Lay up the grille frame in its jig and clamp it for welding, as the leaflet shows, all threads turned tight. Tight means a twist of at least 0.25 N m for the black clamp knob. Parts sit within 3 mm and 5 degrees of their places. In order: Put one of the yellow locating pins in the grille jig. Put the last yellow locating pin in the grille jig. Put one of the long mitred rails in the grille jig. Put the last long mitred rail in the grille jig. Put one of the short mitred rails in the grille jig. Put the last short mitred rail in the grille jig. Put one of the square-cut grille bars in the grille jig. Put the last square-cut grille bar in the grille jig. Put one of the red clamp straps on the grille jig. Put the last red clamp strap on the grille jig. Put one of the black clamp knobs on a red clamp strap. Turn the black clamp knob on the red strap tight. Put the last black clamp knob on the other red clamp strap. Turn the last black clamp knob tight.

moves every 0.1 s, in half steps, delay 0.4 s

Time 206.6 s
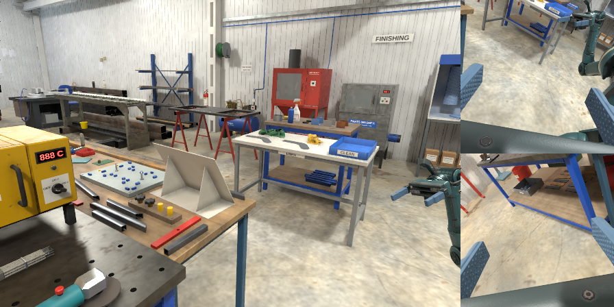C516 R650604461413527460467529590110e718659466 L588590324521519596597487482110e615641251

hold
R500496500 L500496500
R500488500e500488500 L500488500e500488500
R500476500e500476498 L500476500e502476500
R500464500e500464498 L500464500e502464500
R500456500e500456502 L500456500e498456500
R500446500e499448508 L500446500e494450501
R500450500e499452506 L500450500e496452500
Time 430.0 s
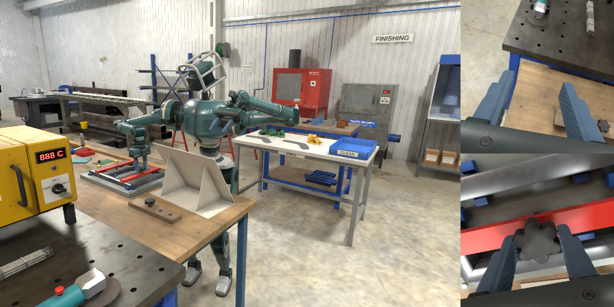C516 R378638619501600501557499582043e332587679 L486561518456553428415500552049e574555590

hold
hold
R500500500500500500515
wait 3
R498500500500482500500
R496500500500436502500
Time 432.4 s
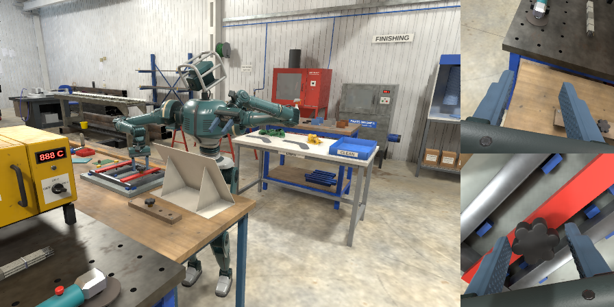C516 R377638619501600501416501446058e331584678 L486561518456553428415500552049e574555590

R500500500500382502500
R500500500500380500500
R500500502500380500500e498488500
R500500500500382500500
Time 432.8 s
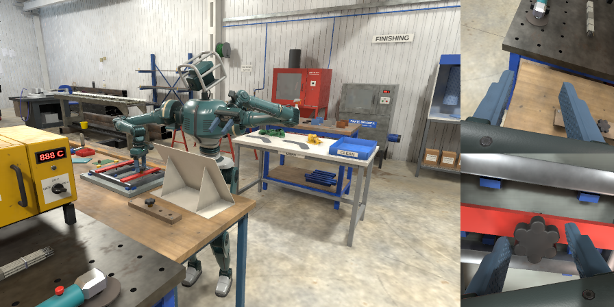C516 R377638619501600501489501401058e331583679 L486561518456553428415500552049e574555590

R500500500500382500500
R500500500500382502500
R500500500500382502500
R500500500500380500500
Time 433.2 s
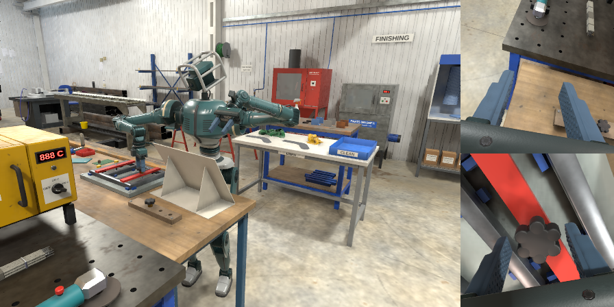C516 R377639619501600501570500429058e331582678 L486561518456554428415500552049e574555590

R500500500500402500475
R500500500500450500500
R500500500
hold
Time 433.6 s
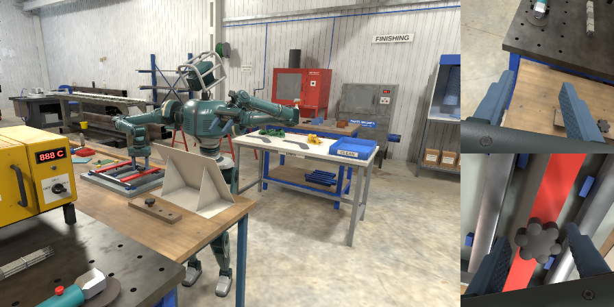C516 R377638619501600501600499509058e331582678 L486561518456553428415500552049e574555590

R496500500500524502500
R496500500500570500500
R496500500500606500500
R496500500500618500500
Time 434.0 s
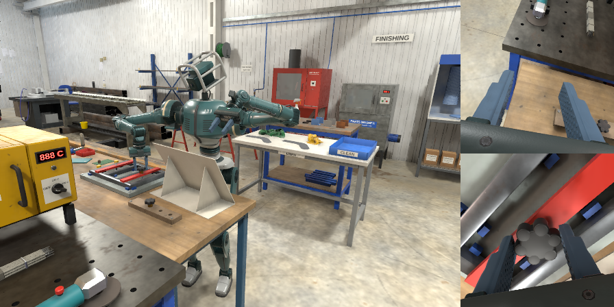C516 R377639619501600501591498542046e331581678 L486561518456553428415500552049e574555590

R496500500500622500500e502498496
R496500500500622500500
R496500500500622500500
R496500500500622498500
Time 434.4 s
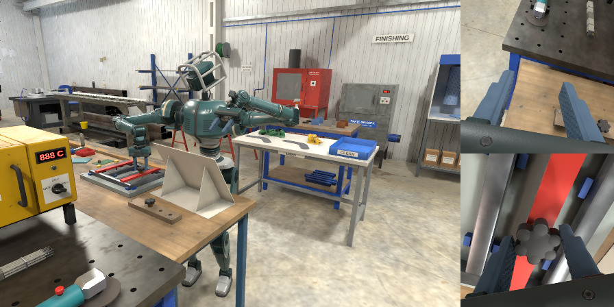C516 R377639619501600501598499478046e331582678 L486561518456553428415500552049e574555590

R496500500500622498500
R496500500500622500500
R496500500500622500500
R496500500500622500500
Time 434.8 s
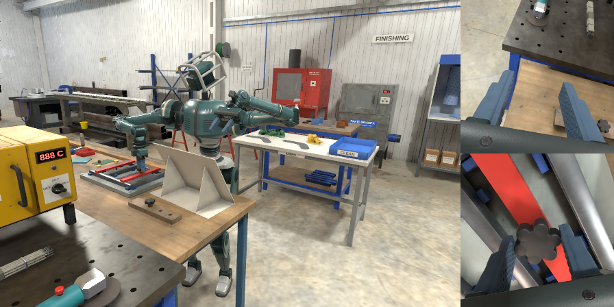C516 R378639619501600501554500416046e331582678 L486561518456553428415500552049e574555590

R496500500500622500500
R496500500500622500500e500498500
R496500500500622500500
R496500500500622500500
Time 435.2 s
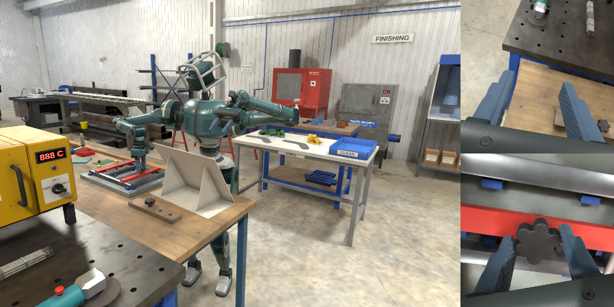C516 R378639619501600501469501405046e331584678 L486561518456553428415500552049e574555590

R496500500500622498500
R496500500500622498500
R496500500500622498500
R496500500500622498500
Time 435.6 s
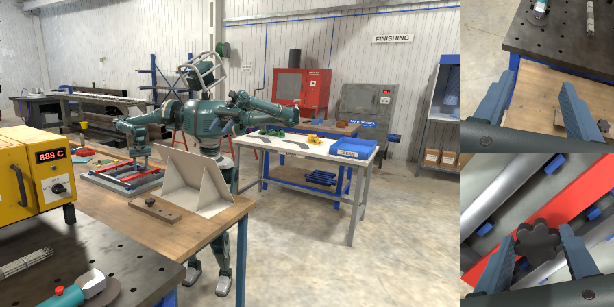C516 R377639619501600501407501464046e331584678 L486561518456553428415500552049e574555590

R496500500500622498500
R498500500500622498500e497498506
R498500500498622498500
R498500500498622498500
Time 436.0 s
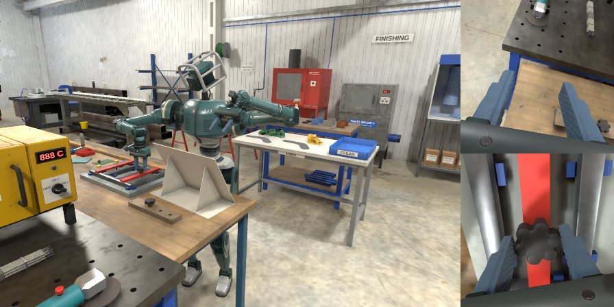C516 R377639619500600501413500549046e332586678 L486561518456553428415500552049e574555590

R498500500498622500500
R498500500498622500500
R496500500498598500500
R496500500498552500500
